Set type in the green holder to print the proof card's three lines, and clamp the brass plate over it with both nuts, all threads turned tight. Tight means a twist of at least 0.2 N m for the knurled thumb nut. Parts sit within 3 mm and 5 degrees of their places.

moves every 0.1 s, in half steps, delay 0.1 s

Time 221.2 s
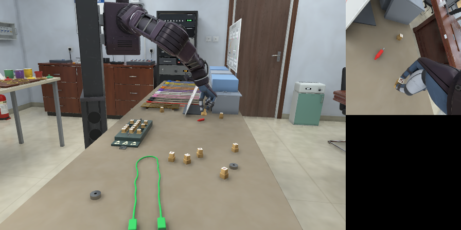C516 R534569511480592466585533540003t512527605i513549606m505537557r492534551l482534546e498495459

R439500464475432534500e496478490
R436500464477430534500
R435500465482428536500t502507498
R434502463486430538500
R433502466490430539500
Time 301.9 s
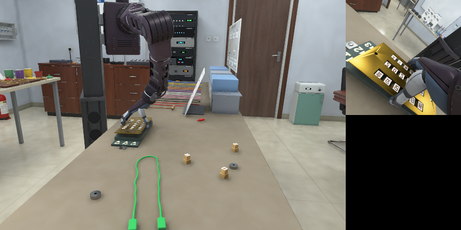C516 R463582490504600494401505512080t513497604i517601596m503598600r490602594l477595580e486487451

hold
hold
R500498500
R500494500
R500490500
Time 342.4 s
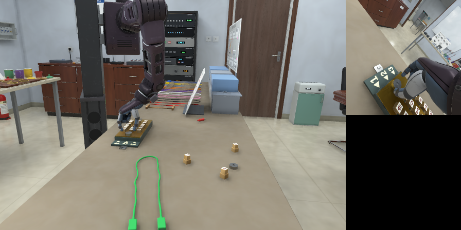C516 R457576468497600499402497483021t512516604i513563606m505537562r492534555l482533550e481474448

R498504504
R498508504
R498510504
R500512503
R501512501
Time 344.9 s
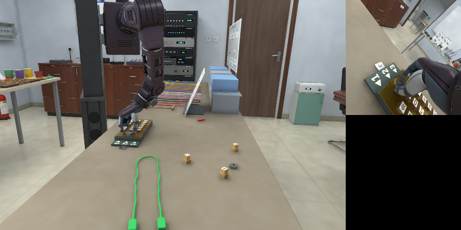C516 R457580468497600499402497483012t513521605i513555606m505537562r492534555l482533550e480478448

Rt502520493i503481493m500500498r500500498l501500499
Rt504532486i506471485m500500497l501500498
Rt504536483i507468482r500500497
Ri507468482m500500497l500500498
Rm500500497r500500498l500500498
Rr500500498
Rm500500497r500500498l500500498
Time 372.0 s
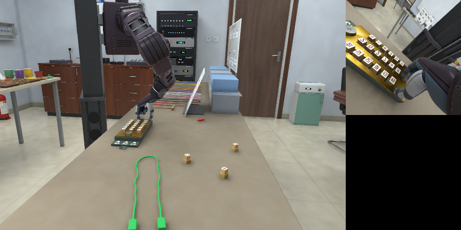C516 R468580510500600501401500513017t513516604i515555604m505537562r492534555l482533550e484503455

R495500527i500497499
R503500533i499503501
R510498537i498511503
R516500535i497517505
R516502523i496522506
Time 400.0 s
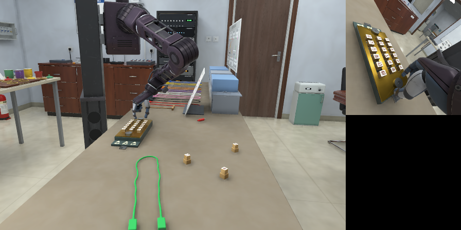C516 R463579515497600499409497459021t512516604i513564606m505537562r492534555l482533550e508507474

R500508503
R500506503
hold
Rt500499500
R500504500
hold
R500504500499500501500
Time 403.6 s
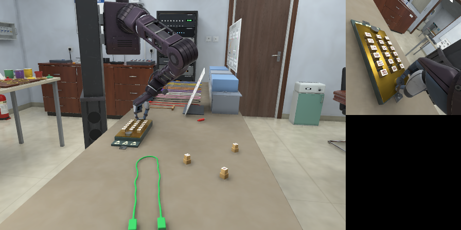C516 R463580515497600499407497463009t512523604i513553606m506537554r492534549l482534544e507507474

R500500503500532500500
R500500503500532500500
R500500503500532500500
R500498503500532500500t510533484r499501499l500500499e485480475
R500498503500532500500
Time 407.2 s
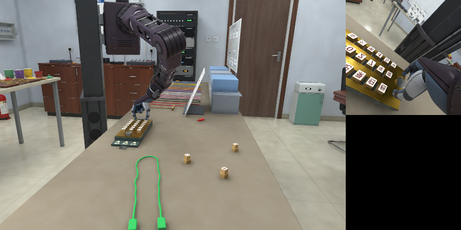C516 R463580515497600501403497525025t514512604i513564605m506536561r492535553l482533548e496498460

R506452483t499503500l500500501
R516438458t498503500r500500501
R530432432r500500501
R541432418
R543430449
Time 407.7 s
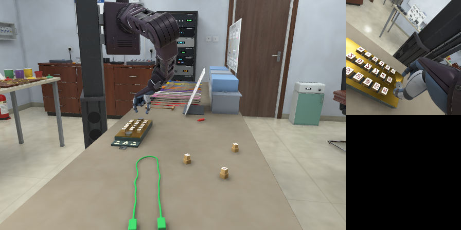C516 R466569508497600501403497525022t513515604i512564605m506536562r492534555l482533550e488487452

R538428503
R525440553
R514464571
R506488563
R501504540
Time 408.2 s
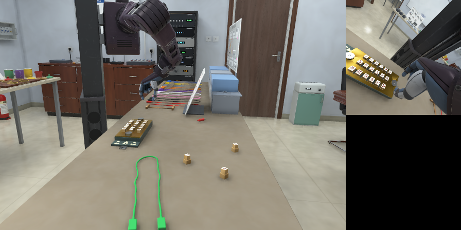C516 R473555508497600501403497525022t513515604i512564605m506536562r492534555l482533550e484480449

R499506520
R497504508
hold
hold
hold
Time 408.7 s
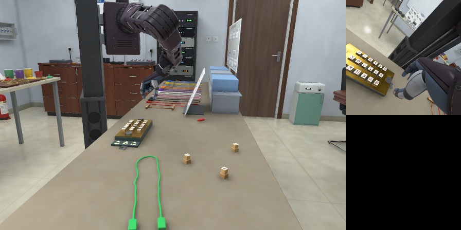C516 R473555513497600501403496525022t513515604i512564605m506536562r492534555l482533550e490484452

hold
hold
hold
hold
hold
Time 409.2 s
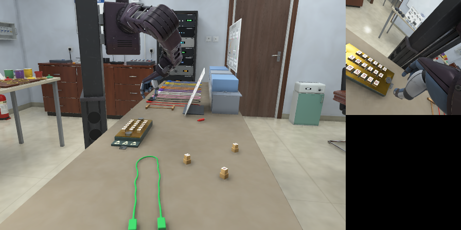C516 R473555513497600501403496525022t513515604i512564605m506536562r492534555l482533550e490484452

hold
hold
hold
hold
hold
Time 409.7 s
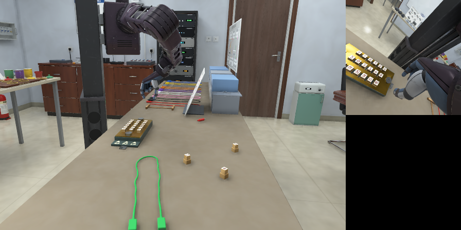C516 R473555513497600501403496525022t513515604i512564605m506536562r492534555l482533550e490484452

done
